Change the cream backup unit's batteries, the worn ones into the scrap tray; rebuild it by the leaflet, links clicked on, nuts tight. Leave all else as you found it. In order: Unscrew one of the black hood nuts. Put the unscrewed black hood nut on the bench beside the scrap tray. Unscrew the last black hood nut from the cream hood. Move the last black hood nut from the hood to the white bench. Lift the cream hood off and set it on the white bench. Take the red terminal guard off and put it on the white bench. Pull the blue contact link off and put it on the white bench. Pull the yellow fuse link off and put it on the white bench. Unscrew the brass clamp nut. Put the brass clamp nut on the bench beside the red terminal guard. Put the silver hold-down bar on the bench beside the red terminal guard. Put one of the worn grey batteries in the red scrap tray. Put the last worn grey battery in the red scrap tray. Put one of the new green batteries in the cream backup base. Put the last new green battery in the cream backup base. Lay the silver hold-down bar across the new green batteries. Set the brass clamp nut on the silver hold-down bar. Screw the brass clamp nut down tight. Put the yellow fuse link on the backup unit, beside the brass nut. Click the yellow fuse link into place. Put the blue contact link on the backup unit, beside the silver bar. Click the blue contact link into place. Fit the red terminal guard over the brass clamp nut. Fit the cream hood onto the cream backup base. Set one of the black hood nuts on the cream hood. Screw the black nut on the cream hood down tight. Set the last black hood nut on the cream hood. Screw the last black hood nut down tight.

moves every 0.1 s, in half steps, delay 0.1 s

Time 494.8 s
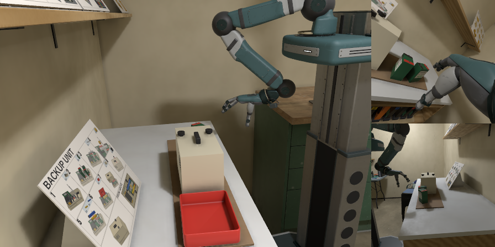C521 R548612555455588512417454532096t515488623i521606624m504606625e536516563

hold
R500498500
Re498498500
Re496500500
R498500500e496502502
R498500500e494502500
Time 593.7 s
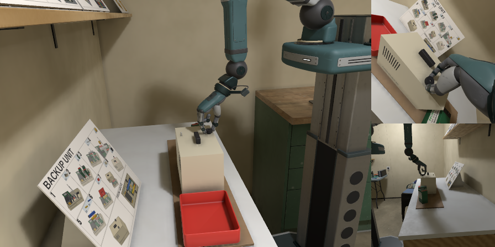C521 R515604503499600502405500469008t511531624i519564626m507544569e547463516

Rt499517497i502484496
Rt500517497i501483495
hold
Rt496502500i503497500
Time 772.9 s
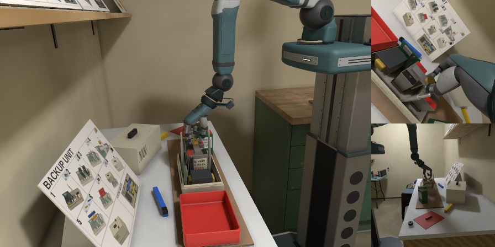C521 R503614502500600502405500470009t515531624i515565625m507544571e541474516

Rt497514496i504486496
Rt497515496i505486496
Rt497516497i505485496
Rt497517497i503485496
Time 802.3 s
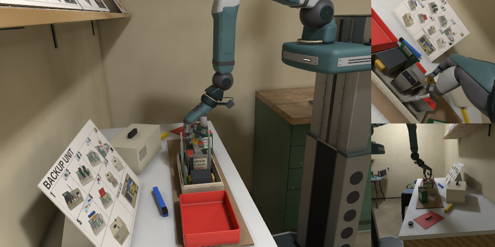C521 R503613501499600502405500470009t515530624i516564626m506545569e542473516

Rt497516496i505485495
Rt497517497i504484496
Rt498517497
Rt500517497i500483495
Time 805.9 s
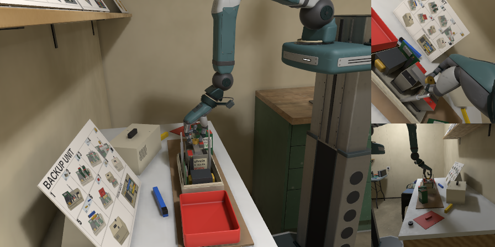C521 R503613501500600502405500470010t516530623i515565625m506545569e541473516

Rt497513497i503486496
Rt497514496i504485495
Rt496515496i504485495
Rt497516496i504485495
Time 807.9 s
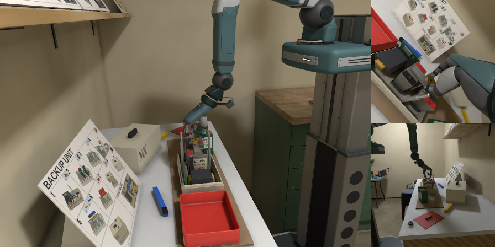C521 R503613501500600502404500470010t516530624i515565626m506545569e542473516

Rt497514496
Rt497515496i503485495
Rt497516496i504484495
Rt498517496i504484495
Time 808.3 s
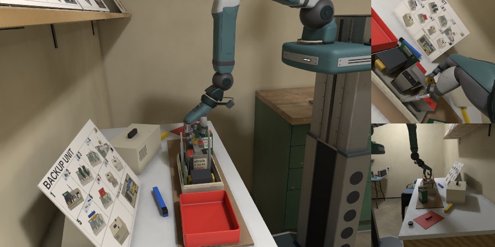C521 R503613501500600502405500470010t512530624i517565626m506545569e542473516

Rt499518497i503483496
Rt501517497
Rt504516497i499484495
Rt498501500i503498499
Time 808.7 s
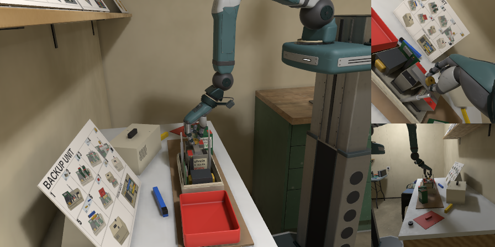C521 R503613501500600502405500470003t503535624i526560626m506545569e542473516

Rt496498500i504501499
Rt497497501i504503500
Rt501495500i499505500
Rt508492500i492507500
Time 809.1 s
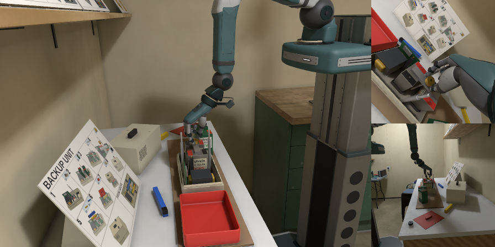C521 R503613502500600502404500470003t499534624i531560625m506545569e542473516

Rt514492500i486507500
Rt515494500i487505500
Rt510501500i492499500
Rt505509498i498491498
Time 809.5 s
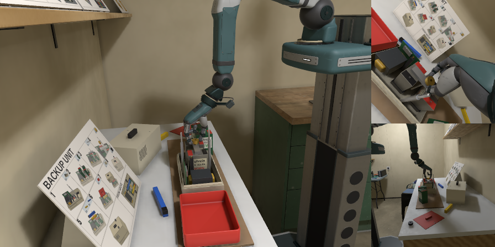C521 R503613502500600502404500470015t512526624i518568625m506545569e541473516

Rt501515497i501485497
Rt497514497i502485497
hold
Rt497513496i503486496
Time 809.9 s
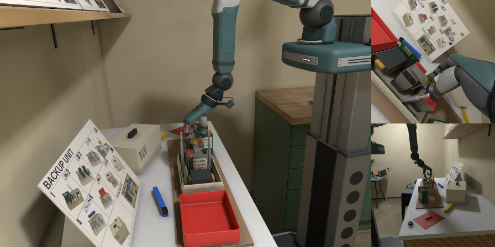C521 R503613501500600502404500470009t515530624i515564625m506545569e541473516

Rt498514496i504486495
Rt498515496i504485495
Rt499516497i504485496
Rt500517497i503485496
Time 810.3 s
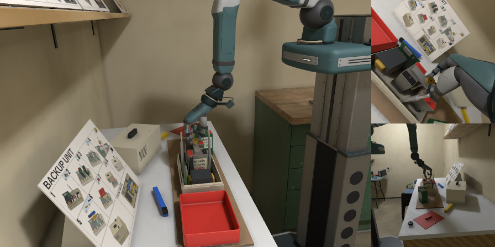C521 R503613501499600502405500470008t510531624i519563625m506545569e542473516

Rt501517497i502484496
Rt502517497i499484495
Rt497502500i502497500
Rt496499500i503501500
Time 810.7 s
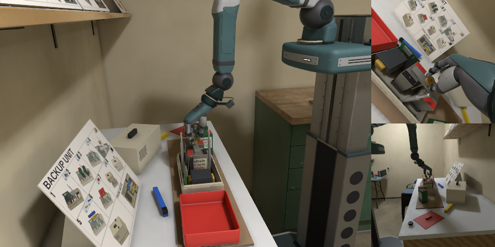C521 R503613501499600502404500470001t503536624i527559626m506545569e542473516

Rt496498500i504502500
Rt499497500i502504499
Rt505494500i495507500
Rt512492500i488508500
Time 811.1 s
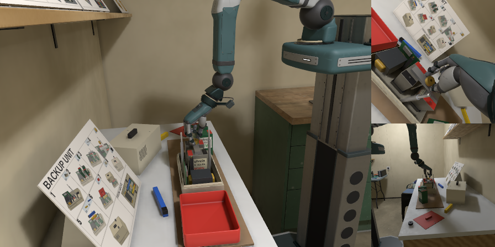C521 R503613502500600502404500470004t499534624i531561625m506545569e542473516

Rt516493500i485506500
Rt512498500i490501500
Rt507506499i496493499
Rt502513497i500486497
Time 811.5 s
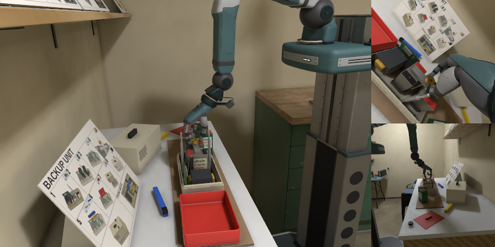C521 R503613502500600502404500470015t514526624i516569625m506545569e541473516

Rt501515496i502484496
Rt497513497
Ri503486496
Rt497514497i504486496
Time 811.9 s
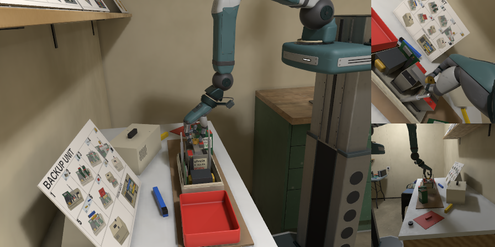C521 R503613501500600502404500470009t516530624i515564625m506545569e541473516

Rt497515496i504485496
Rt498516496i504485495
Rt498517496i503484495
Rt500517497i502484495
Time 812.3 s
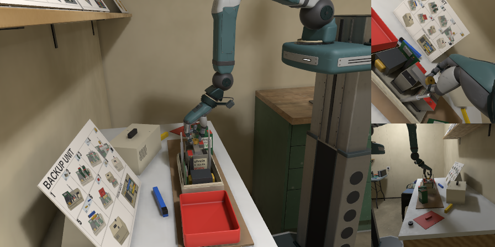C521 R503613501500600502405500470008t509531624i521564626m506545569e542473516

Rt501517498i500484496
Ri498484496
Rt497502500i503498500
Rt496499500i505502500
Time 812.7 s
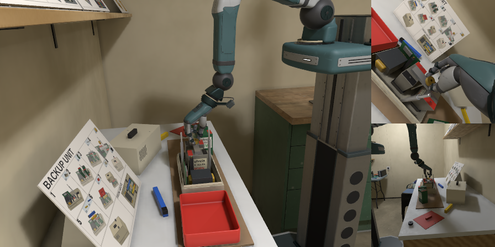C521 R503613501500600502405500470002t503535624i527559626m506545569e542473516

Rt497497500i503503500
Rt502495500i498506500
Rt510492500i491508500
Rt515493500i486507500
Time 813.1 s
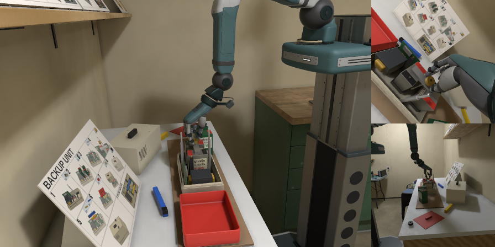C521 R503613502500600502404500470006t500533624i530562626m506545569e541473516

Rt514496499i488503499
Rt508502499i493497499
Rt503510498i498489498
Rt501515497i501485497
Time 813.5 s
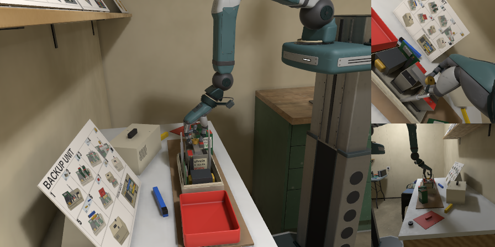C521 R503613502500600502404500470014t516527624i516568625m506545569e541473516

Rt498514497i502485497
hold
Rt498513496
Ri503486496
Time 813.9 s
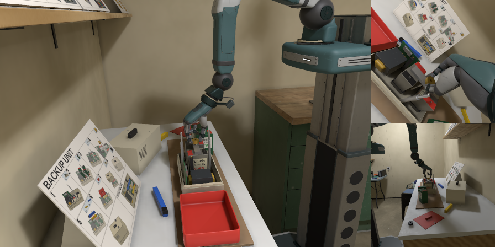C521 R503613501499600502405500470010t514530624i515565626m506545569e542473516

Rt499514496
Ri503485495
hold
hold
